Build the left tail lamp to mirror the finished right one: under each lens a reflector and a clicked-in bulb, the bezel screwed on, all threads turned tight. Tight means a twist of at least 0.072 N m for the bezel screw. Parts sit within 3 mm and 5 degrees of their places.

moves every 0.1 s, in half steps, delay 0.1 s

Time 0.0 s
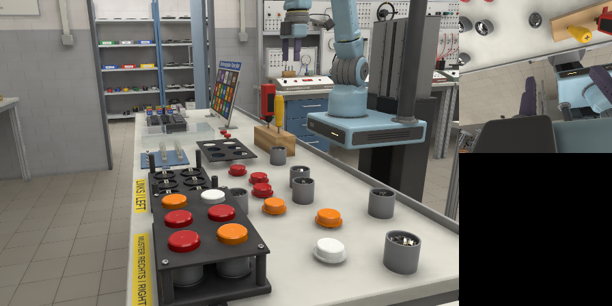C517 R549508504500600500477500597072e593426565

hold
B500503500
B500512500
B500524500
B499535499
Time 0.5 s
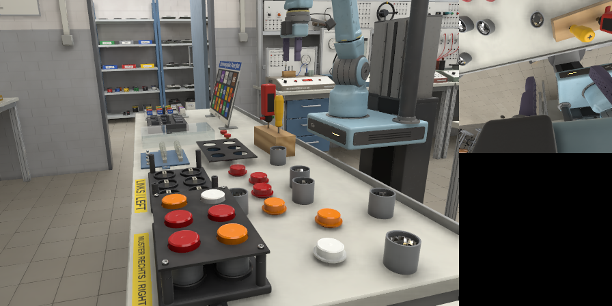C517 R550508500500600500477500597072e594426560

B499545499
B500553499
B499559499
B499563499
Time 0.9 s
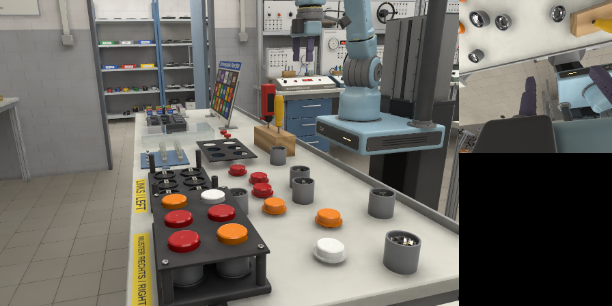C517 R554508481500600500477500597072e598426546

B499563499
B499561499
B499558499
B499552500
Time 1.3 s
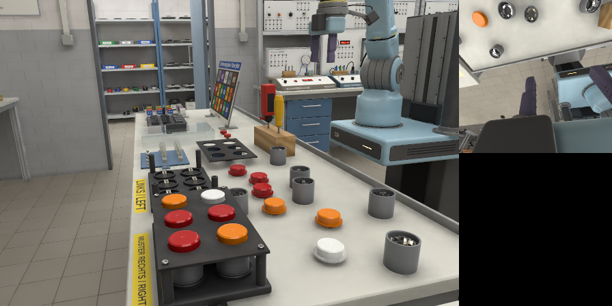C517 R561508452500600500478500597072e605426513

B499544500
B499535499
B500524499
B500512500
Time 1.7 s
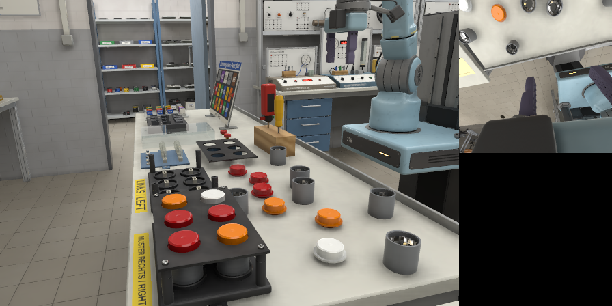C517 R565508437500600500478500598072e609426498

hold
hold
hold
hold
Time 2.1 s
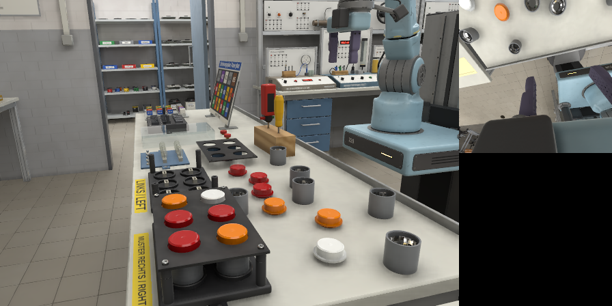C517 R565508436500600500478500598072e609426497

R497502503500500500460
R476512518500502503460
R450524538500504503460
R426536559501504504469
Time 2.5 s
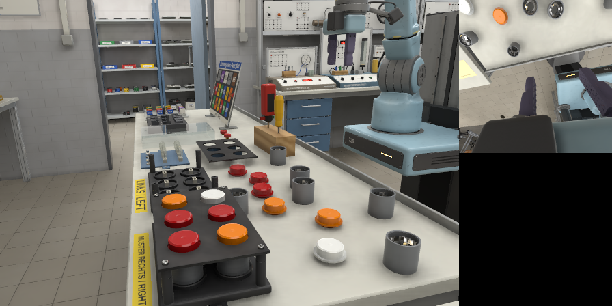C517 R562509439499600500479500598052e609426497

R412544570500504506500
R405548574500506506500
R405548574499506507500
R405548574500506508500
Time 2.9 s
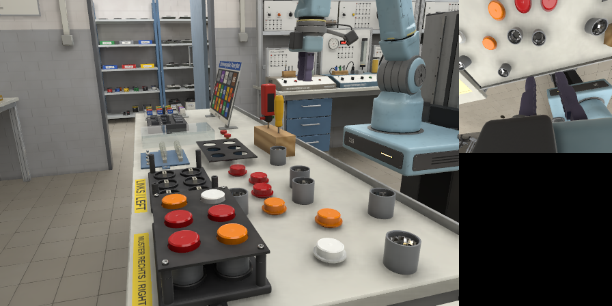C517 R543519453496600500483499598028e601428499

R406546576501506507500
R405548574501506507500
R403548576500506508500
R408546575499506507500
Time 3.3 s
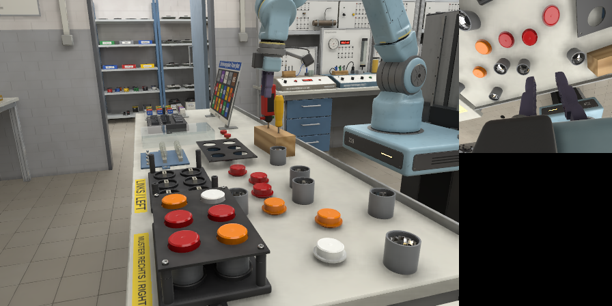C517 R522529469491600501487498599028e588433500

R406548573500506506500
R405548572501506507500
R405548574500506508500
R406546576499506507500
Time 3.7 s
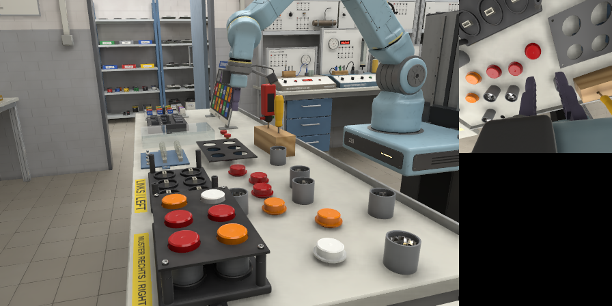C517 R501540485486599501491498600028e574442504

R406546573499506507500
R405548572500506508500
R405548574500504508500
R405548574499504507500
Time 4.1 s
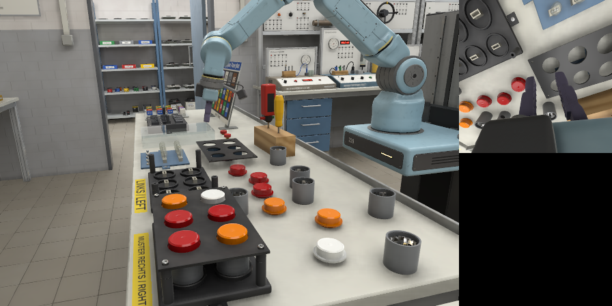C517 R481550501481598501495498600028e559454511

R406548573499506507500
R406548570499506507500
R408546569500506508500
R413542563
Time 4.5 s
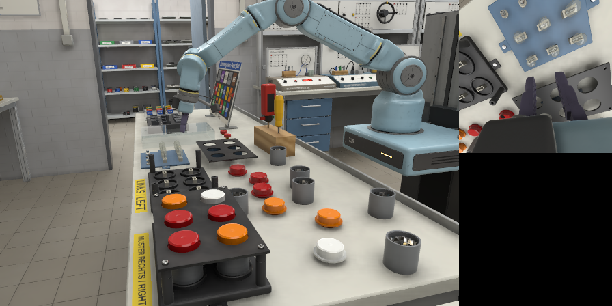C517 R460560517477597501499499600028e546471520

R421538559500504506500
R432534548499504507500
R445528538
R462516524499502504500
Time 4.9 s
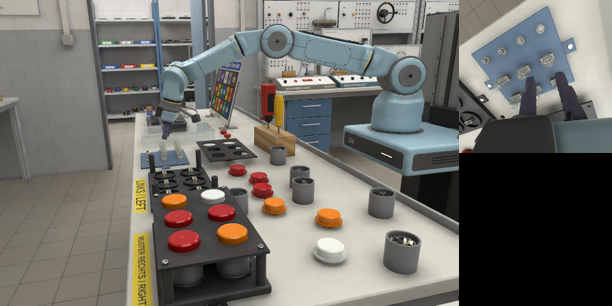C517 R444569530473596501503500600028e537494526

R484506510
hold
hold
hold
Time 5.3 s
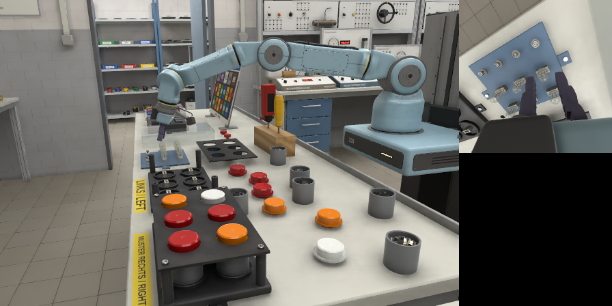C517 R441570532472596501503500600028e535503528

R500514500
R500528500
R500536500501502499500
R501530499
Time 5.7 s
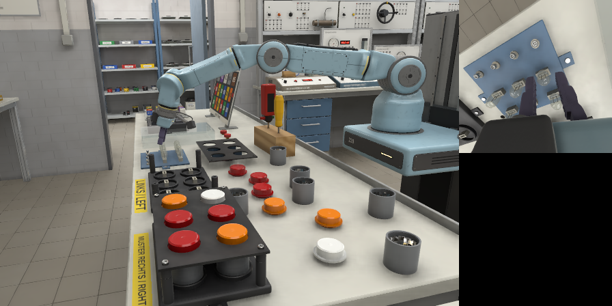C517 R441574532472596501503500600028e534505528

R501520499
R500510500
hold
hold
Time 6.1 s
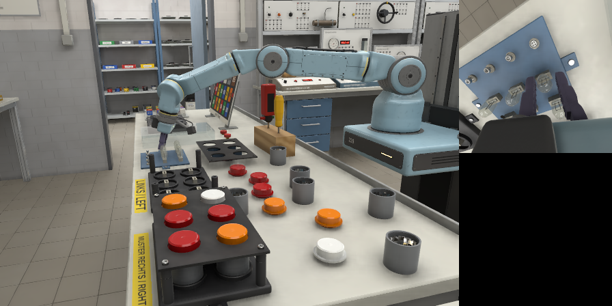C517 R441578532473596502504500600028e534508528

R500500500
hold
R500500500500500500483
R500502500
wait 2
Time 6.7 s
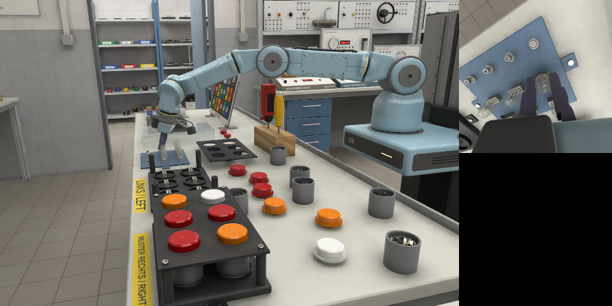C517 R441578532472596502504499600019e534508528

hold
R500488497
R500472494
R503444477
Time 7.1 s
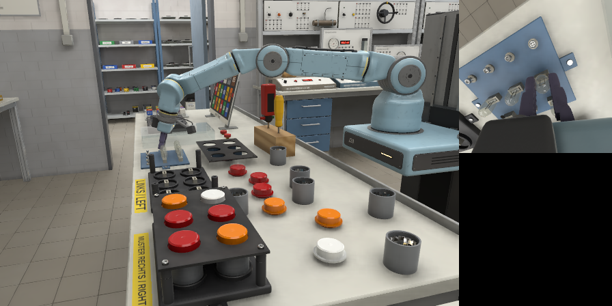C517 R441575532473596502504499600019e534506528

R509428455
R515444424
R520474395
R523500378
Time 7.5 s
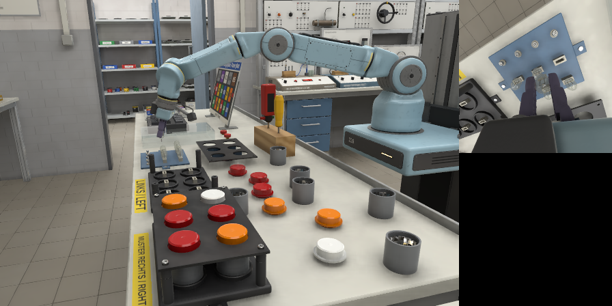C517 R444565516473596502504500600018e537494519

R525508377
R522514380
R522514380
R523514378
